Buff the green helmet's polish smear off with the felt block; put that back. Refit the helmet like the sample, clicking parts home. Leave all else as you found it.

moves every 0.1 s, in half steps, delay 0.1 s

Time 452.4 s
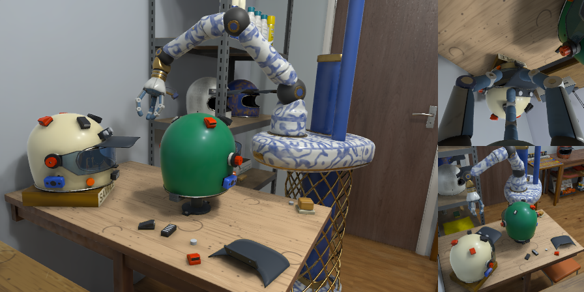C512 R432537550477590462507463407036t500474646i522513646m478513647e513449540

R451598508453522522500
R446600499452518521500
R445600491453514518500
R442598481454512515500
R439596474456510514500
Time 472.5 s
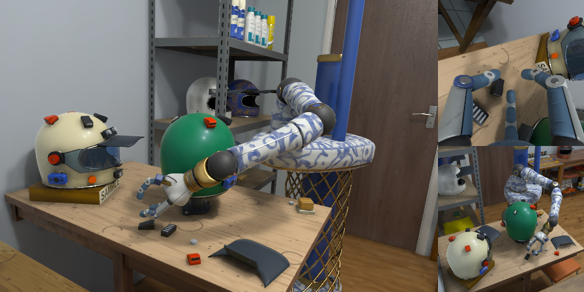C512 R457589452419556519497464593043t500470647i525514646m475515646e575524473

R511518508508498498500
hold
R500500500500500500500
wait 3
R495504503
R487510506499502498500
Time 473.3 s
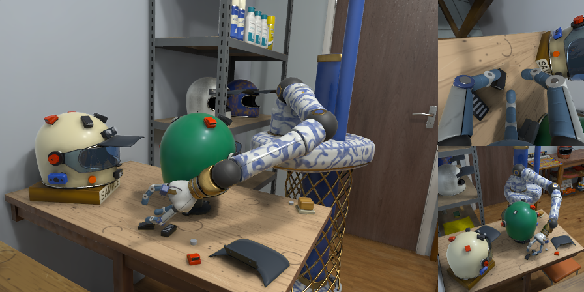C512 R459593454419555521495458591043t500470647i525514646m475515646e577528475

R480524509499504498500
R481534511500504500500
R488534508
R495528503
R500518500
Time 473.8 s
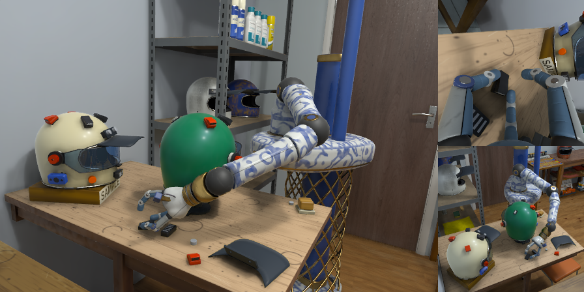C512 R455599456420555523497459591043t500470647i525514646m475515646e572533476

R500510500
hold
Rt500498501
Rt500497501
Rm499500500
Rt500500501i498499500m501498500
R501502502t500507501i493496500m506496500
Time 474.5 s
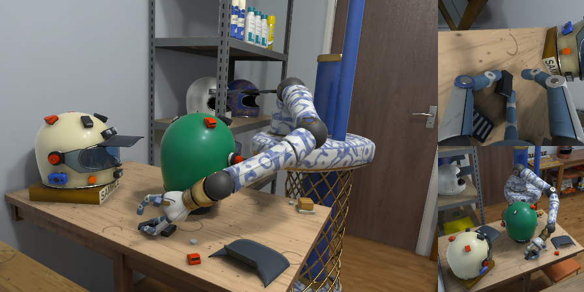C512 R455601456420555522497459591041t500472646i525514646m475515646e571535477

R501500502t500510500i490494500m510494500
Rt500509500i490495500m510494500
R498498501t500503498i496498498m505496497
Rt500506496i495497496m508492494
Rt500504496i499499497m505493495
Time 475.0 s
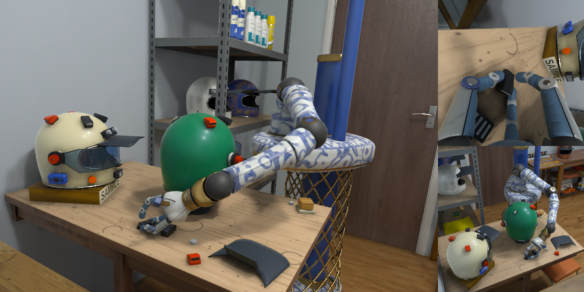C512 R455602456420556523497459591027t500477647i515509645m480514647e571535476

Rt500510497i495497498m508491496
R500498500
R500494500
R502488499
R509474496
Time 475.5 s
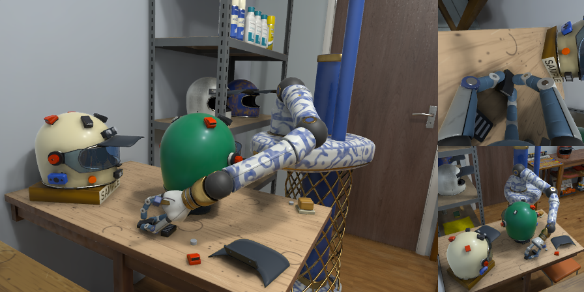C512 R455601456420556523497459591022t500479647i510506643m481514646e571534476

R516460492
R517458490m508489496
R514468491
R508482494
hold
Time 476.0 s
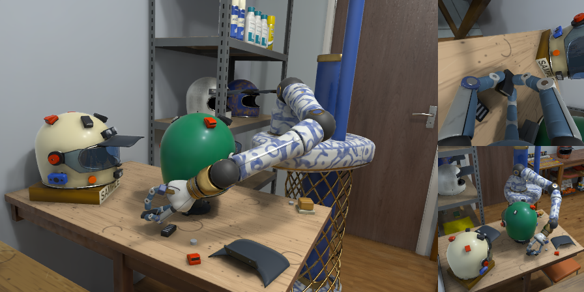C512 R459592454420556522497459591022t500479647i510506643m481514646e576528475

hold
hold
R496490491493502499500
R491476477483502497500m507489496
R486456462468504493500
R481442451455506490500
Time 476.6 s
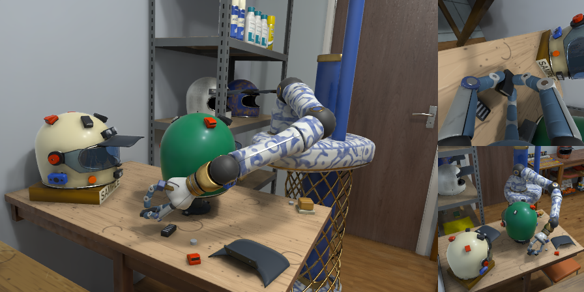C512 R458590451421558520497464593022t500479647i510505643m481514646e575525474

R479432450449508486500
R478428458448510483500
R480426467448514478500t500510496m508488496
R482426475450518475500
R484428485454520473500t500509496m507489496
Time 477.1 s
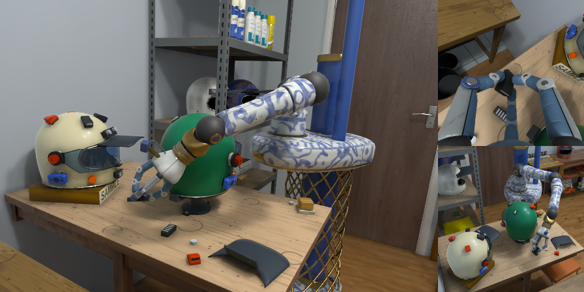C512 R453572438430572497505508600022t500479647i510505643m480513647e566499472

R487428491455522470500
R488430499459524469500
R489430505461526465500m510489495
R490432511463526464500t500510496i498499499m512487494
R493434517466528465500t500512495i496498498m514486492
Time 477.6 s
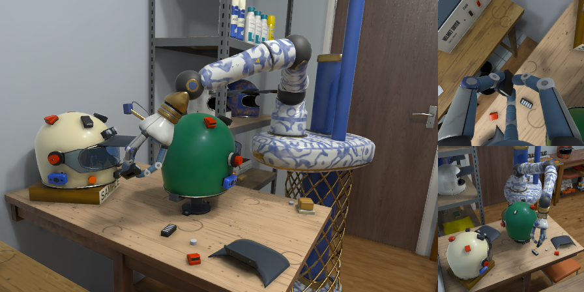C512 R450553436449583479532541585022t500479647i510505643m479513647e553476480

R495436522469532464500t500513494i494497497m515485491
R497436526473532462500t500512495i498499499m513486493
R497438530475534461500t500513494i498499498m514485491
R497440535475534461500t500515493i497498498m516484490
R498442538477536460500t500516492i496497497m518483489
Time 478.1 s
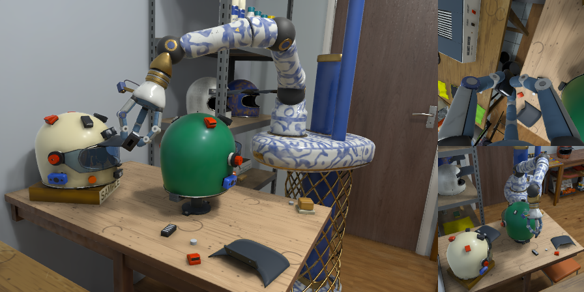C512 R449536442470589466569544558018t500479647i505503640m480513647e543463490

R499444540479536461500m517482489
R501444544481536460500i498499499
R503446547483538459500m516481490
R504448549485538459500
R504450551486538460500
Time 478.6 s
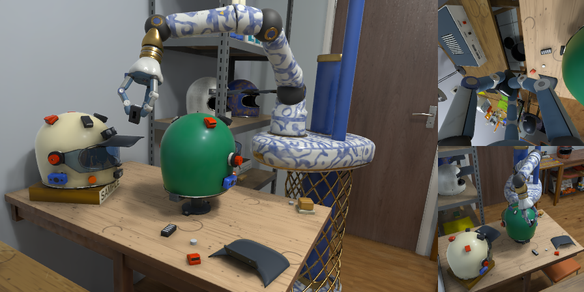C512 R450520453490589456595522522015t500480646i503502639m481514646e535456500

R506452555487538459500m515480489
R507452556487540459500
R508454558489538459500
R510456557489538459500
R510460559489538459500
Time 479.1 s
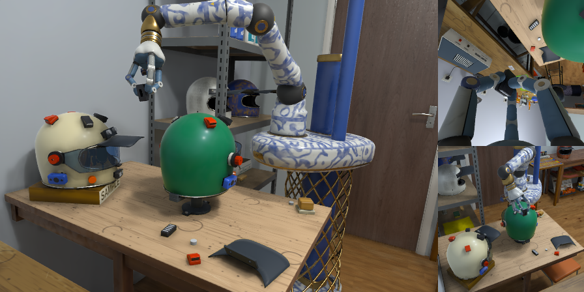C512 R452507467504584446598486486015t500480646i503502639m481513647e530451509

R511462561491538458500
R512464563491538458500t500514494i500501501m513480490
R512466563492538460500t500516493i499500500m515479489
R515470564491538458500
R515472564491538458500i498500499
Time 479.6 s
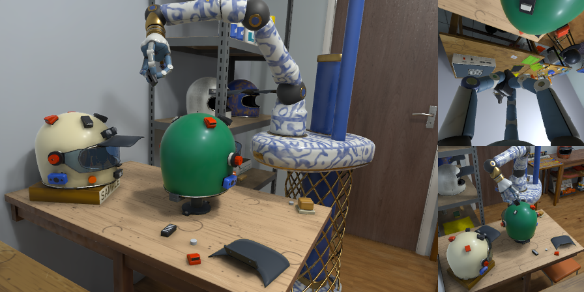C512 R455497483513575435575450457016t500479647i503502639m481513647e528445518

R515474564491536458500
R518480562491534458500e496482544
R518484562490534456500t500515493i501501500m514481490e499476554
R521486563487534455500t500513494i503502501m512482491e502476555
R520490561487534455500t500512495i504503503m510484493e502480555
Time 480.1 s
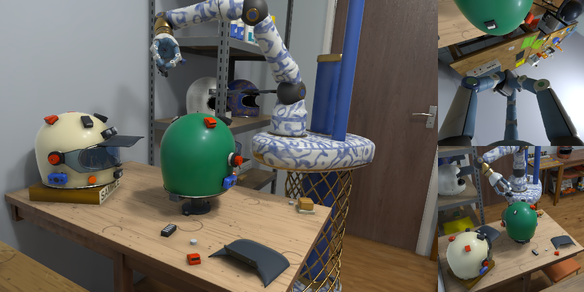C512 R460490500517562424532423444016t500479647i503502639m481512647e528440529

R521496559487532455500t500510496i505502503m508487495e501486548
R522500556487530453500t500509497i506502503m507490496e500488547
R525506552485528454500e501488548
R526514550485526454500e497492546
R527520547482526453500i501501500e494496547
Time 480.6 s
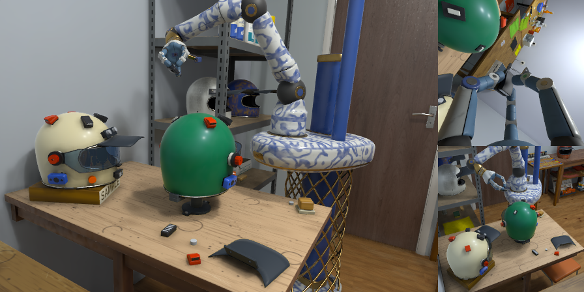C512 R466489515515545412481414453022t500478647i509505643m480512647e528436543

R525526539481524451500e490500549
R527534534479520452500t500510496i499500500m509489495e487506546
R529544528479518452500t500509496m508490495e478514546
R529550519480514454500e476518547
R519532511486508471500e482512533
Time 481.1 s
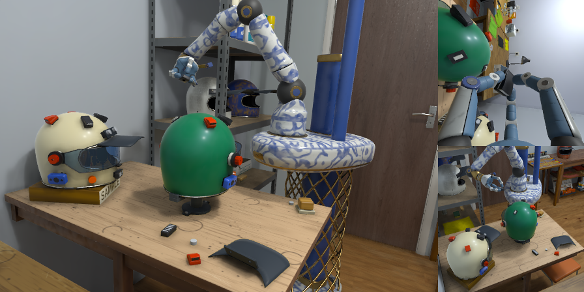C512 R473497525510521403436426477022t500478647i510506643m480512647e525436555

R506510504
Ri501500500
hold
R502506499498500496500
R514536498490504478500e478518524
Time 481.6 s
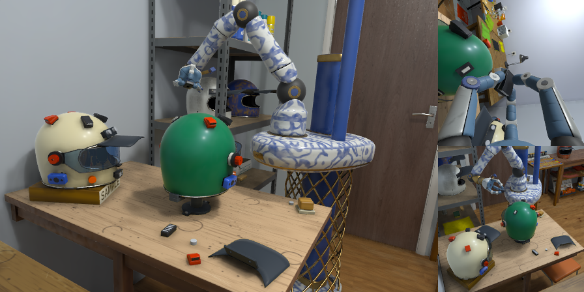C512 R475501526509514401427434484022t500479647i510506643m479512647e523438560

R527568496481506460500e459536548
R531584490476504454500t500509496i499500499m509489495e447554561
R529586482478502458500t500511496i497499499m511487494e445566562
R522568481484500470500t500512495i495498498m513486493e456558543
R514542487491500482500t500513494i494497497m515485491
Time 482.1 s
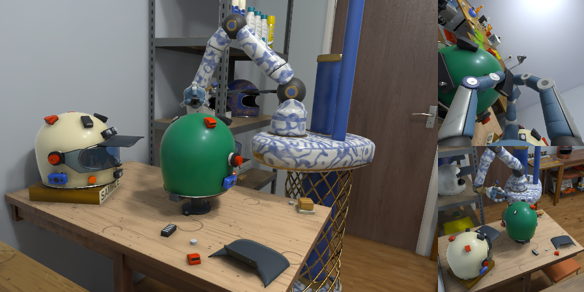C512 R481517524507495400409459496022t500479647i509506642m479512647e512449571

R506520493t500512495i498498499m513486493
R503506496t500508497i504502502m508490496
R500500500500500500500
R500498500
hold
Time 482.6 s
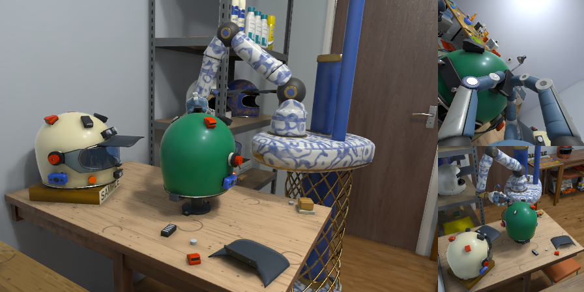C512 R483523522506490401406466497021t500479647i508505642m479513647e508454574

hold
hold
R499502498501498502500
R500506496499498503500
R501512493498496505500
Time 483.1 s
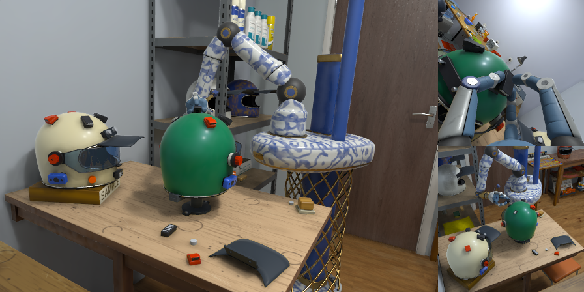C512 R483523521507490401406465496022t500479647i510506643m479513647e508454573

R502516490499496507500
R502516490499496507500
R504512489
R503510492
R501506493
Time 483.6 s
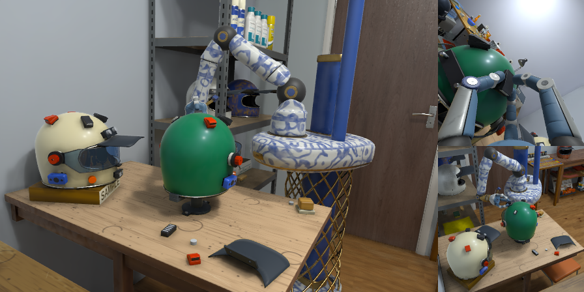C512 R483527519510489401408461494022t500479647i510506643m480513647e506458573

R500506496t500510496i499500500m508488495
R500504496t500511495i497499498m509486494
Rt500513494i496497497m509484493
Rt500514494i495497497m511483493
Rt500514494i495497497m517487491
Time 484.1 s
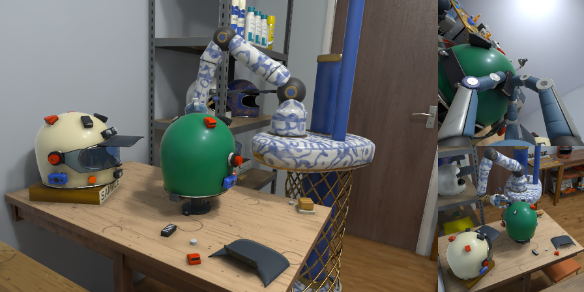C512 R483528518510490401408461495018t500480646i507504641m482514646e505458573

Rt500515493i495497497m519486490
R501500497t500518491i492495495m522483486
R501502497t500525485i484491487m529476477
R501504497t500529482i480488482m532473472
R503508496t500527484i482490485m529474475
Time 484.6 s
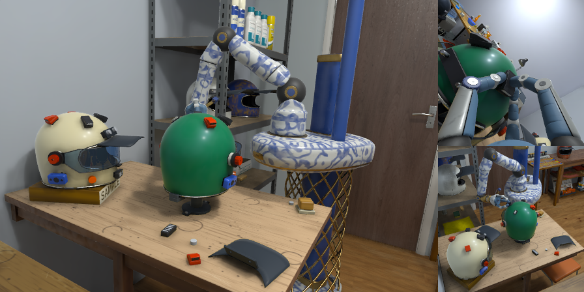C512 R483528518510489401408461494015t500482646i505503640m485516646e505459573

R502512495t500527484i481489484m529473475
R504516494t500528483i479487481m531471472
R503520492t500527483m530470472
R502520490503500501500t500527483i478486481m531472472
R502520490
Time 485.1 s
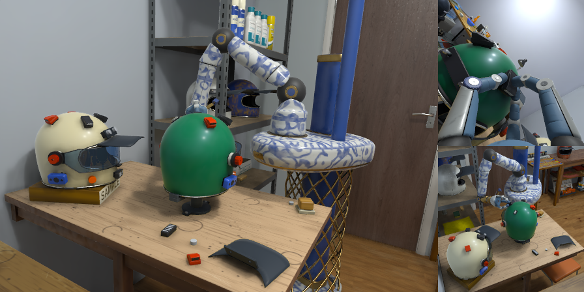C512 R484529518510488401408461495016t500484645i507506641m486518646e504460573

hold
hold
hold
R497504495t500513493i487491491m518485489
R496494495t500499500i499500500m500499500
R496492497i501501501m496500502
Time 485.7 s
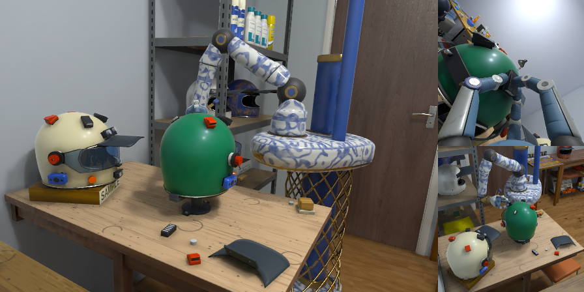C512 R484529518511488401408461495015t500485644i506507641m490520644e504460573

R496490502t500499500i503502501m496501501
R496488506t500500499i504502501m496501500
R496488511t500499499i504502500m496502500
R496486515t500494500i509504503m494498501
R496488515t500492501i511504504m494495501e509492518
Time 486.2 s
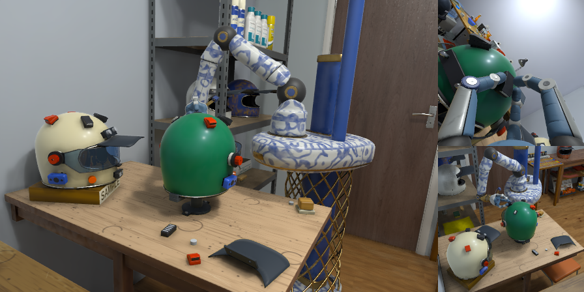C512 R483527519511490401408461494022t500482644i509509641m485521645e506458573

R498492510t500494502i511503504m494494501
Ri507502503m496495501
Rt500499501i504501502m497497500
Rt500499500i503501501
R500498500t500499500
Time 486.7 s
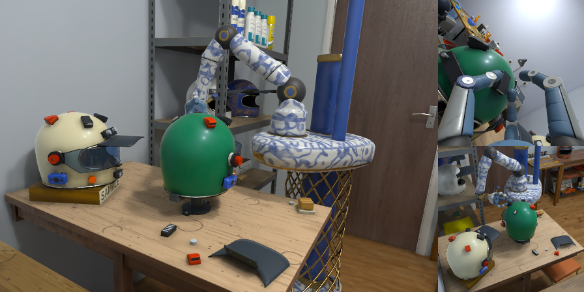C512 R483525521511490401408461494036t500474646i521513646m477514647e507457575

R498490492
R498476481504500500500
R495452462510498502500
R496434444513498505500
R500428429516498506500
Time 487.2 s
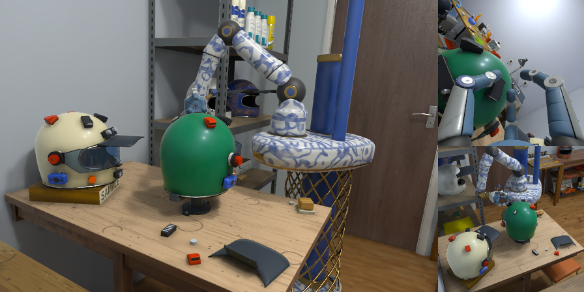C512 R482520517511493401408460492038t500473646i523513647m477514646e510451572

R506430420518498505500
R514442414520496504500
R520454406520496506500
R527472403523496507500
R533488402525496506500
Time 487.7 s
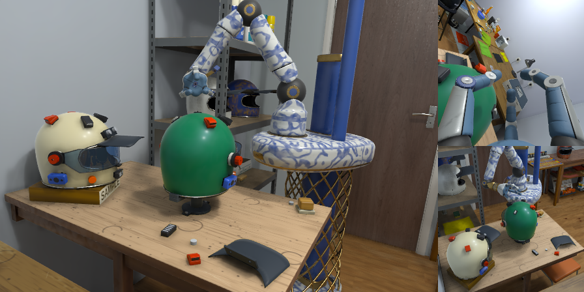C512 R485504495514511402411458483038t500473646i523513647m477514646e528435559

R538504402525496506500
R540518403524494504500
R543532409524494504500
R542542411524494504500
R543552418525494506500
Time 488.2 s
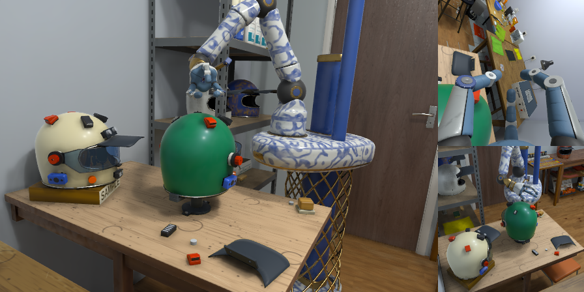C512 R495506469518533407414460469038t500473646i523513647m477514646e538430549

R542558420525494506500
R541564423524494504500
R540570426524492504500
R538574431524492504500
R535576434524492504500
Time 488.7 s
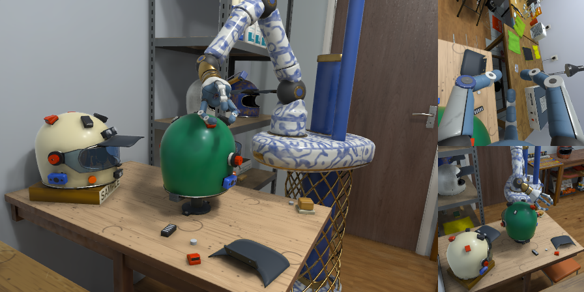C512 R506522448522553418418465455038t500473646i523513647m477514646e536433538

R532580436524492504500
R528584438524492504500
R525586441526492503500
R523586445526492503500
R519590447524490504500
